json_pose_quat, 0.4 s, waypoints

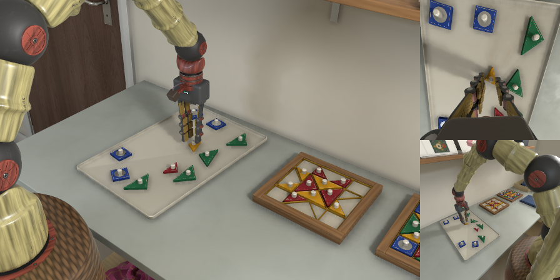R 626 223 46, 0 -1 -100, 34 -94 1, 24. Base. Camera -62 -757 832, 51 66 -56, 80 -61 1
{"arm": {"position": [0.626, 0.223, 0.046], "rotation": [0.004, 0.985, 0.171, 0.000], "gripper": 0.024}, "base": [0.000, 0.000, 0.000]}

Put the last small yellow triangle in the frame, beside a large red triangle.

{"arm": {"position": [0.627, 0.222, 0.035], "rotation": [0.003, 0.985, 0.171, 0.001]}}
